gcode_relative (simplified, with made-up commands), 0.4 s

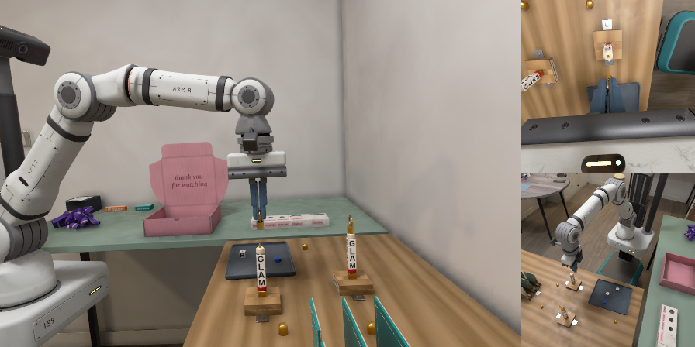R 688 -31 181, -1 0 -100, -98 -18 0, 3. Camera 802 -620 329, -18 98 -11, 98 17 -6

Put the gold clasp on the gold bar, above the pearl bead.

G91 G1 X1.5 Y-21.4 Z-1.6 A-0.2 B-0.2 C3.8 S0.0
